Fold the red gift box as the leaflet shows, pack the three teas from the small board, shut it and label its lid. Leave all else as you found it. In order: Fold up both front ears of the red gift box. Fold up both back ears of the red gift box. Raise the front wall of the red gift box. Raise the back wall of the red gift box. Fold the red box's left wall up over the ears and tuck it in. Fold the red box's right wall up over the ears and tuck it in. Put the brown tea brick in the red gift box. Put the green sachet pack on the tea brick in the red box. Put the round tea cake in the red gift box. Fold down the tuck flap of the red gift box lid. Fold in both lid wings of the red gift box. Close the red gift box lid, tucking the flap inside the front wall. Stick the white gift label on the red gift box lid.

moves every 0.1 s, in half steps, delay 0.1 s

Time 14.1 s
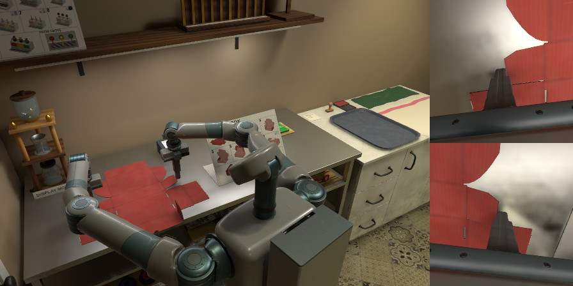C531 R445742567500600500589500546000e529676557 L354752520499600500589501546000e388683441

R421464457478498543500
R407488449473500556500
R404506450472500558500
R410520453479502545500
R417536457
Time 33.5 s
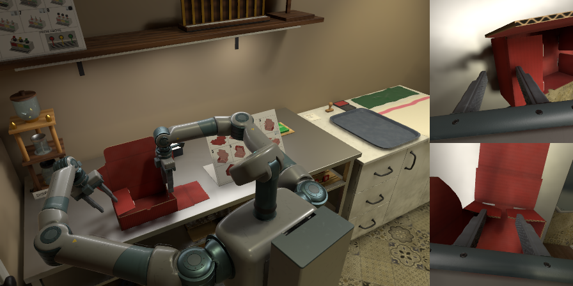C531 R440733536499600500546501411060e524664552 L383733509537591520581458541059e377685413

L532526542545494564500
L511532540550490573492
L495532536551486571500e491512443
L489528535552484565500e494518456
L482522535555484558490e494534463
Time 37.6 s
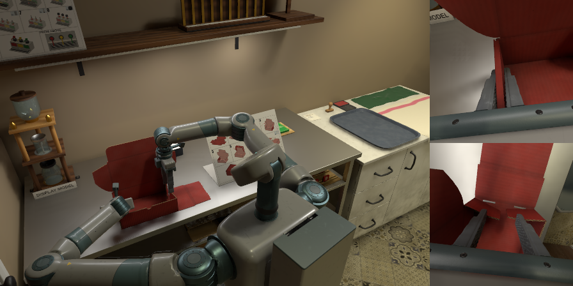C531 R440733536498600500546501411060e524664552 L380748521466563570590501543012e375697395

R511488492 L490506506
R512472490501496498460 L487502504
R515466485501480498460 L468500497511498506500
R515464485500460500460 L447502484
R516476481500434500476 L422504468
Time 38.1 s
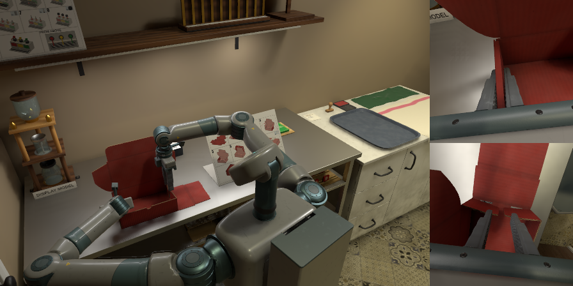C531 R441730534500600500551500414022e525662552 L379748521467563570590500543012e375697393

R516484481500412500500 L404504459e500502430
R517490484500398500500 L400506455e501498428
R517496493500394500500 L405506457e503498443
R528514510500392500500 L429514468e503504456
R542534531500392500500 L456520481
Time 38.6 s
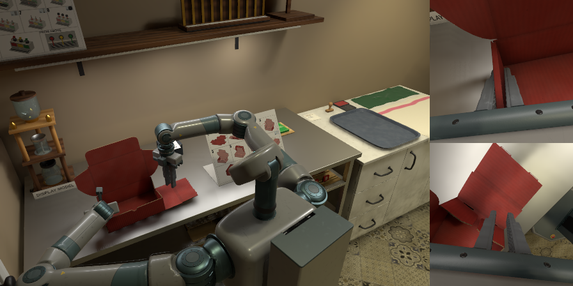C531 R444727531500600500591500458000e527663554 L363748513466562570590499544013e375695382

R563558556500390500500e560546540 L476524490
R578574572500392500500e577556547 L485528494
R580578576501404498500
R571572566501420498500
R548550546501448498500
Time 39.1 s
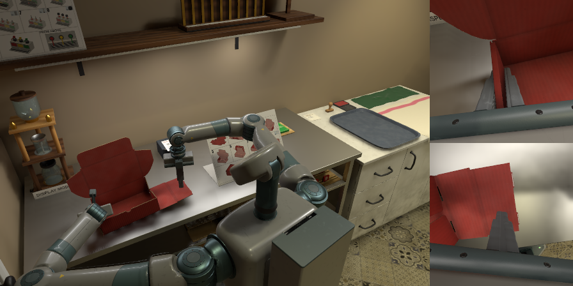C531 R457738543499600500596501527000e541673562 L361748512466562571590499544014e375695381

hold
hold
hold
L484524496
hold
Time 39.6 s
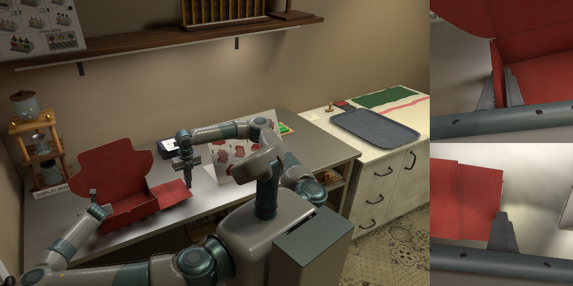C531 R462743547500600500590500543000e545675564 L361748512467563570590499544013e375695381

hold
hold
R497500501
R496500500
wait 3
R500500513500498500500 L488522498508498506500
R500500525500494500500 L493522501508496506500
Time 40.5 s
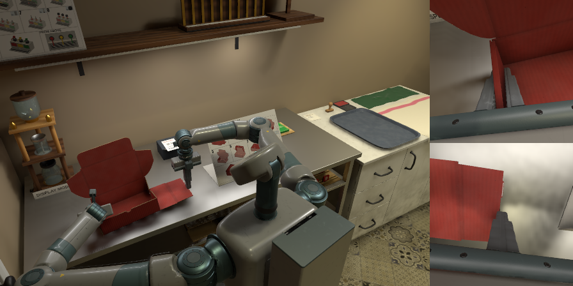C531 R461743548500600500590500544000e544675563 L361748512467563570590499544013e375695381

R501500537 L496522503508494506500
R503500538500494500500 L500520504508492506500
R503500529
L494518503
R502500505500498500500
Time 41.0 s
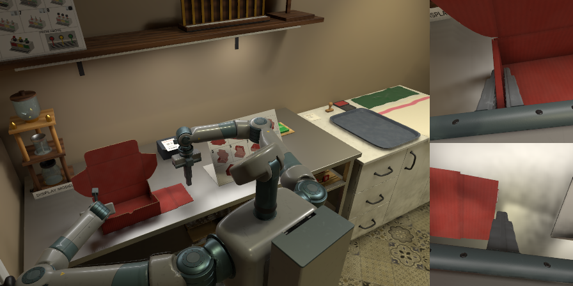C531 R461743554500600500588500547000e546676564 L362749512464564568589500546012e375695383

hold
hold
R500500500
L500500500500500500500
hold
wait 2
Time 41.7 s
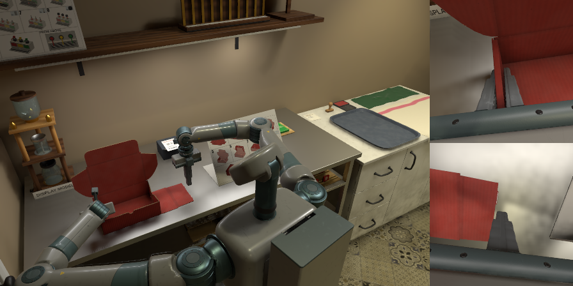C531 R461744554500600500588500547000e546676564 L362749513466566567589500546012e375694384

hold
R505528498 L496506498504498502497
R508556497 L495512497
R506562497 L495514497
R501546498
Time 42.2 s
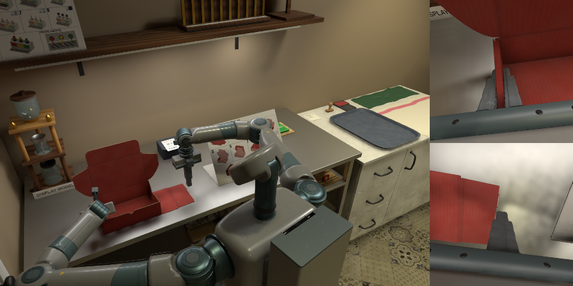C531 R462748554500600500588500547000e546680565 L362748513465565568589499546010e375695383

R491522495
R485508490
R485500490
R490496493
R490484493
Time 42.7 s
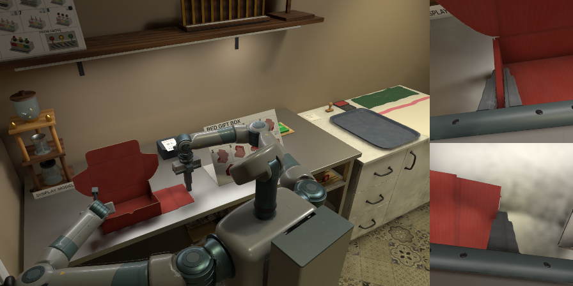C531 R461752553501600500588499547000e544681564 L363749513466566567589499546009e375695383

R490470493
R483452489
R476438485498498504500
R464432479496498507500
R453436473492498516500
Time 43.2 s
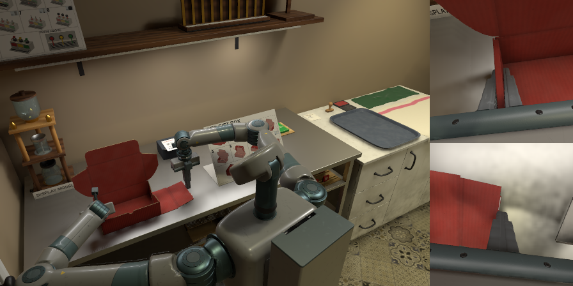C531 R459745552501600500588499547000e542677563 L362749512465566567589500546010e375695383

R443456466480498539500
R438480463468498562500
R440512464459498578500
R451532472458500580500e621628532
R463546481468500562500e598610519
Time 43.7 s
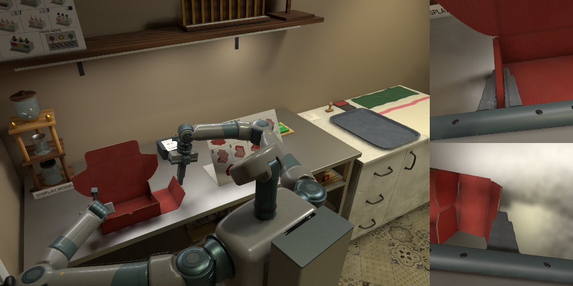C531 R448740546471594484583533545000e555687567 L362749512466566567589500546010e375695383

R473554486480502539500e557586507
R480546487490500520500
hold
hold
R497506496499500502500
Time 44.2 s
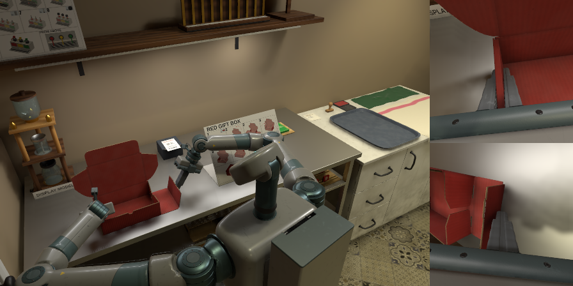C531 R445747544451583474573556539000e562698568 L362749512465566567589500546010e375695383

hold
hold
hold
R497502496
hold
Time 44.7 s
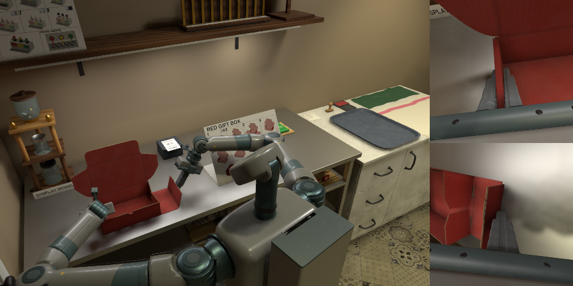C531 R445748544450583474573556539000e563698568 L362749512465566567589500546010e375695383

R496496495501500498500
R490480493503500495500 L497512501
R481460488505500491500 L497514501
R473442483506498489500 L496516503
R462434478506498488540
R453434473508500484540
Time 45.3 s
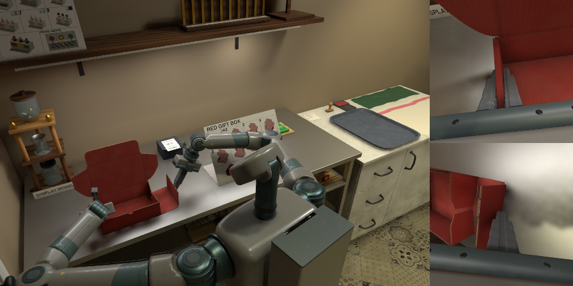C531 R442742543454585476575552540000e556692567 L362749512465566567589500546010e375695383

R442442468509500482540
R429460459507500486521
R418478453506500489500
R415494451
R417506457515500497500
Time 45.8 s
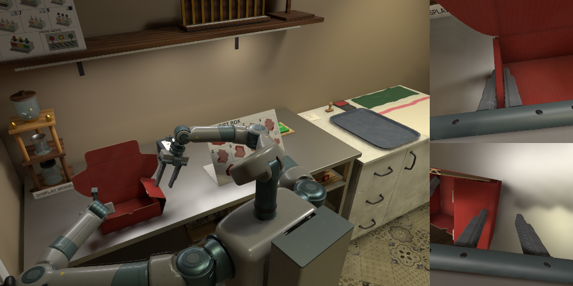C531 R430733537461590480580544542060e537684562 L362749512466566567589500546010e375695383

R425516470541500499500
R435524486568504499500
R453532505585508497500
R467536521592514496492
R480534535595520500500
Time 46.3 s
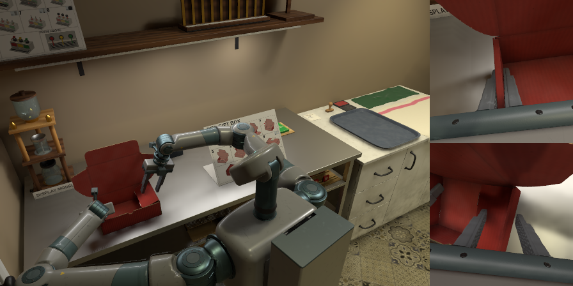C531 R417737532463592512581526552060e520674552 L362749512466566567589500546010e375695384

R486528544594522506478
R491524552589520515500
R492520550576514519473 L500516504505500503500
R506516546552510518500
R508512531
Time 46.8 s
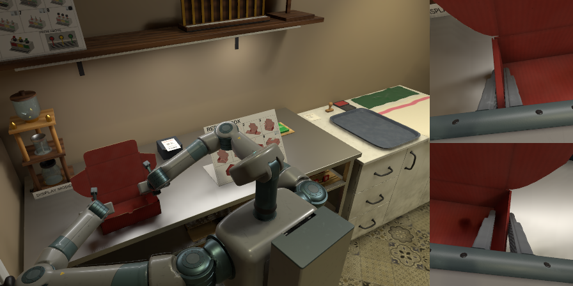C531 R415742541464566565588500548015e507670541 L361749512464566566588500548010e375695384

R509514525511504506500
R510516521504504500496
R509522518
R508534515
R508548515501504498500
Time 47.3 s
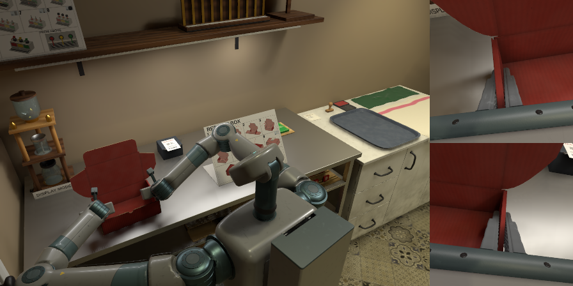C531 R415743542460559570587501549010e507672541 L361749512464566566588500548010e375695384

R509556514
R508554511
R508552511501502498500
R507548513504502500503
R506540514506502501497
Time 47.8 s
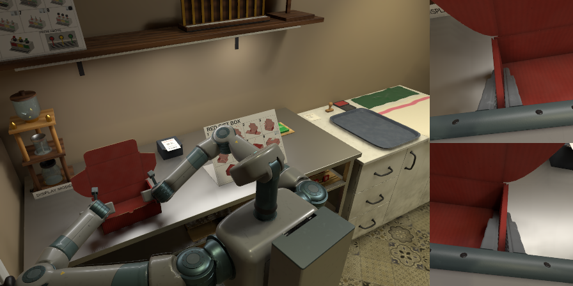C531 R416748543461561569587501548010e507674542 L362749512464566566588500548010e375695385

R506538514510504503497
hold
hold
hold
hold
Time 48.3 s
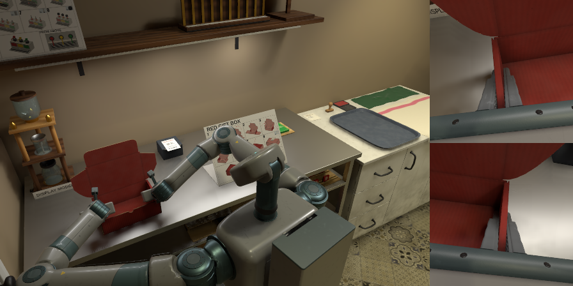C531 R416748542462563567587501548009e507675542 L362749512464566566588500548010e375695385

hold
R502512514513502505520 L499498502505500503520
R498490512512500504500 L497480501504498502500
R501458503501500498500 L499452493495498497500
R505424494487500491500 L502422483482496491500
R517396471468500483500e512452502 L512398468466498482500e500416525
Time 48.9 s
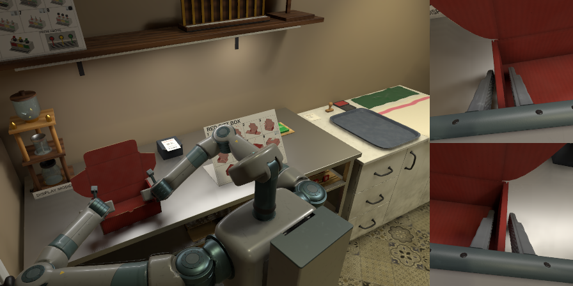C531 R416745543463565566587500548029e508671542 L361745512464569563587500549030e375692385

R532386456454500476540e533424506 L524390454454500476500
R547400457450500474540 L521396434452502475500
R560416466456498477524 L507406413455502474500
R577432477461500480500 L485416386462500478500
R590440488466500482500 L466424365465500480500
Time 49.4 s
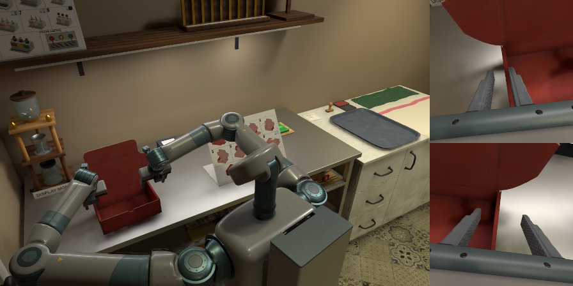C531 R424726536476586544587500548084e516658545 L363725498477588541587500549030e375676386

R600448498472500485500 L453430352468500483500
R602454503475500487500 L447438351472500485500e508476441
R591464507479500489500 L450450370477500488500e508484446
R573474507484500492500 L459462397482500491500e507488461
R547486504 L473478434e504492479
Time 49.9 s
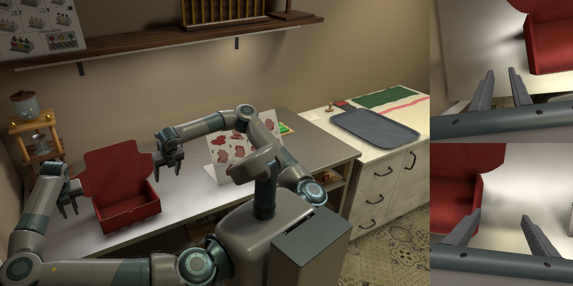C531 R442718537483594529587500549084e531654552 L353714472486596525587500549030e377672374

Le502496492
L497496485
hold
hold
hold
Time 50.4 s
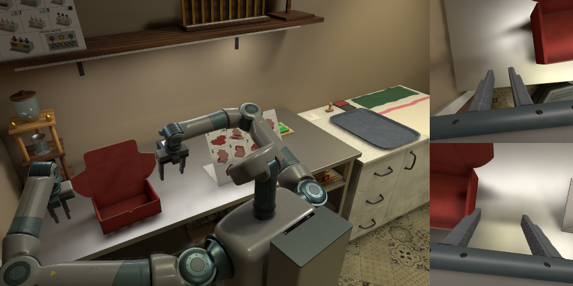C531 R445717537485595527587500549084e533654553 L351713468487596523587500549030e377672372

hold
R502498501
L503496499
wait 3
L503496499
R503494499e496498500 L503492499e499496506
R503484499e496488500 L503482499e499486506
R503470499e496474500 L504470500e499472506
R503456499e496462500 L505456498e500458504
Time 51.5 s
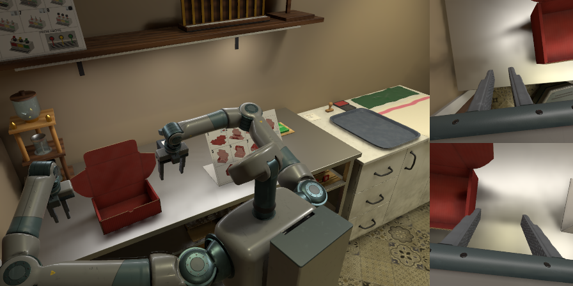C531 R445716537485595527587500549084e533652553 L351711468487597523587500549030e377670373

R505444498e496450498 L505442498e499448506
R504432500e496442498 L504430497e500442509
R504430500e496440498 L503428499e500440509
R503434499e496442498 L503432499e498440508
R503438499e496444500 L503438499e499442506
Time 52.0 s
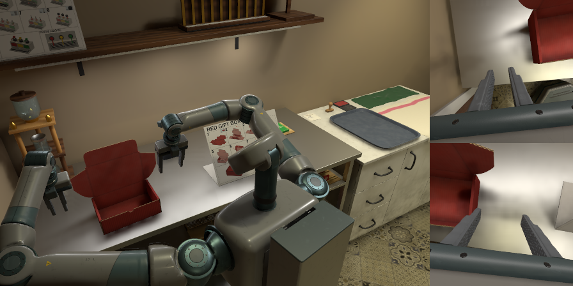C531 R445704537485595527587500549084e533641553 L351700468487597523587500549030e377659373

R503436499e496444500 L503436499e499440506
R503436499e496442500 L503436499e499440506
R503436499e496442500 L503436499e499438506
R503438499e496442500 L504436500e499438506
R503438499e496442500 L504438500e499438506
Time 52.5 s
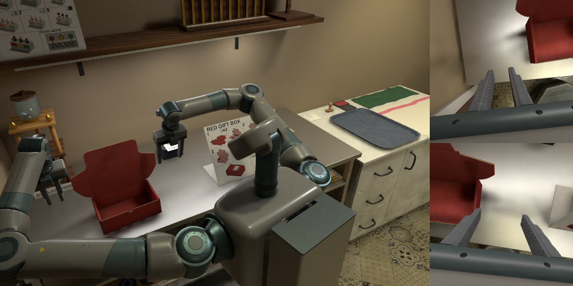C531 R445692537485595527587500549084e533629553 L351688467487597523587500549030e377647373

R503436499e496440498 L504434500e499438506
R504440500e496444498 L503438499e499440506
R504442500e496446498 L503440499e499444506
R504444500e496450500 L503444499e499446506
R503444499e496450500 L503444499e499446506
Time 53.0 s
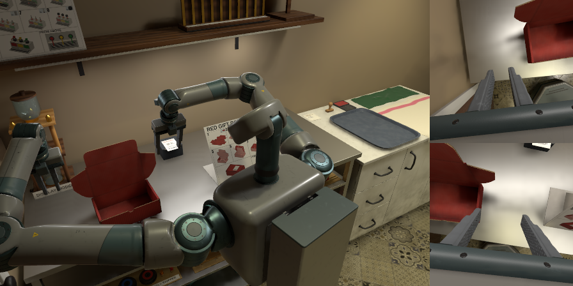C531 R445680537485595527587500549084e533617553 L351676468487597523587500549030e377635373

R503444499e496450500 L503444499e499446506
R503444499e496448500 L503444499e499446506
R504442497e496446500 L504442500e499444506
R505446498e496448500 L504444500e499444506
R505454498e495454502 L504452500e498448504
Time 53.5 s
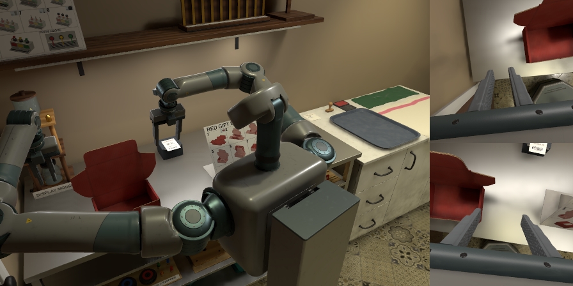C531 R445670537485595527587500549084e533606553 L351665468487597523587500549030e377624373

R504466500e495466502 L503464499e498460504
Re495482502
hold
hold
hold
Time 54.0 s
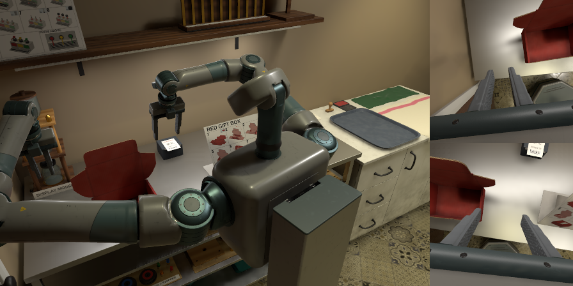C531 R445665537485595527587500549084e533602554 L351660468487597523587500549030e377619372

hold
B500500501
L505496498 B500496507
B500490518
B501482531
L508494502500500500500 B502474543
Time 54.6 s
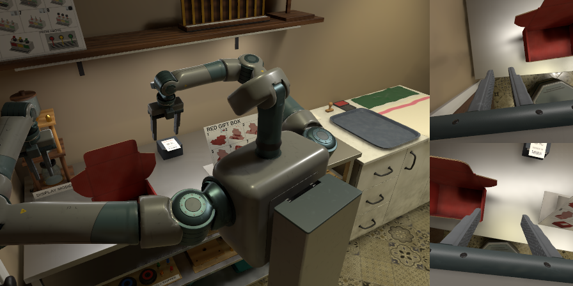C531 R442665535484595527586500552084e529602556 L351661462486597522586500552030e382619367

B502467554
B503462563
L504496500 B504458570
B504456576
B504454579
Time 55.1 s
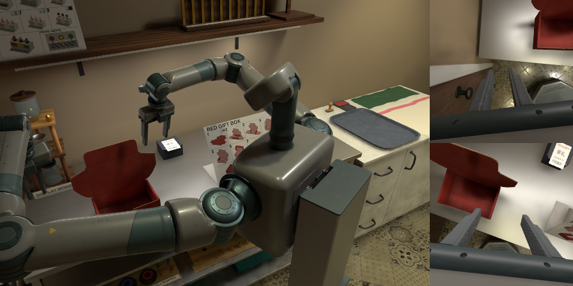C531 R432664525478595523573500569084e511602563 L358660434482597519572500569030e411619346

B505454579
B505454578
B504457574
B503460567
B503466559
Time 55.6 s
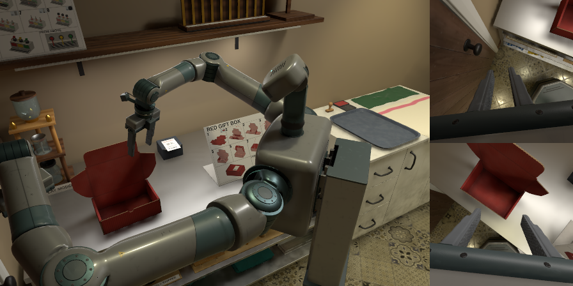C531 R421665508473595516551500586084e487602566 L375660400477597513550500586030e450619330

B502471549
B501478538
B500486525
B500494512
hold
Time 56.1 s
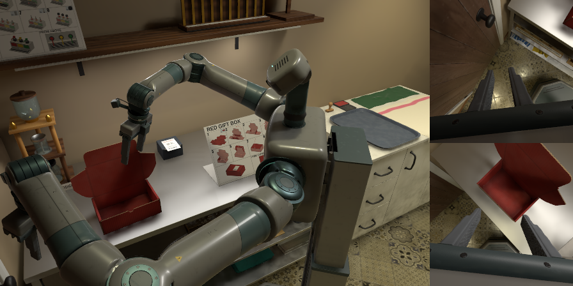C531 R417664498471595512538500593084e476602565 L388660385476597510538500593030e468619327

hold
hold
hold
hold
R520500522500502500500
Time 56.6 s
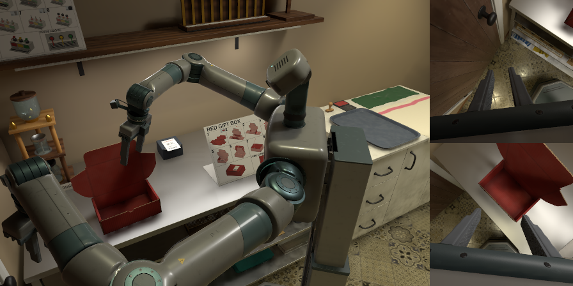C531 R417665497471595512538500593084e476602565 L388660384476597510537500593030e468619327

R537502542500504500500
R568504581500508500500
R595506612500510500500
R618506642500512500500
R630508658500514500500e612512644
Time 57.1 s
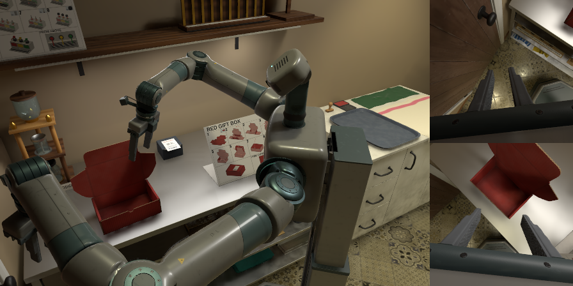C531 R427665510471595513541500591084e485602581 L388660384476597510538500593030e468619327

R635510665500514500500e630514644
R637510666501516498500
R636510668499516497500
R632512670499516497500
R625512671499516497500e682548613
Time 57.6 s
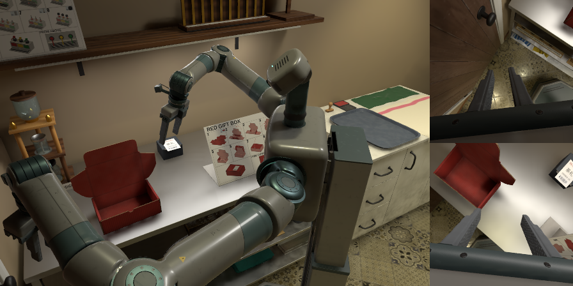C531 R452667542472595515550501587084e514607610 L388660385476597510538500593030e468619327

R617510674501516498500e690554599
R609508676501516498500e691558579
R602508677501516498500e692568564
R595508680501516498500e686570545
R593510681501516498500
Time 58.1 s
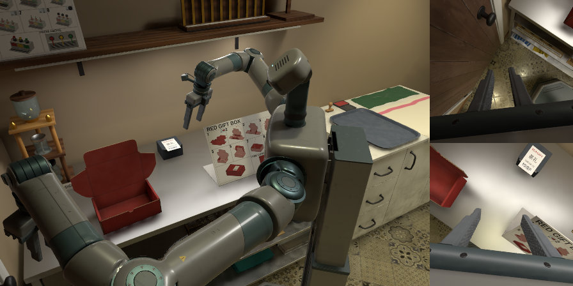C531 R473669576474595517559501581084e552619627 L388660385476597510538500593030e468619327

R593510681501516498500
R594510680501516498500
R600512676503516499500
R605512670503516499500
R614518663503516499500
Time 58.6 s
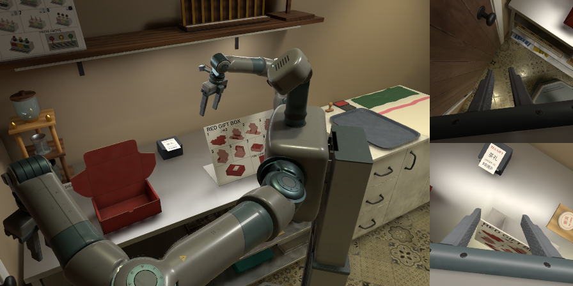C531 R490672611476595520567501574084e585634628 L388660385476597510538500593030e468619327

R620524659503518499500e623560467
R624532659503518499500e616558463
R629542660503520499500e609560460
R631554656501520498500e594554459
R634562651501520498500
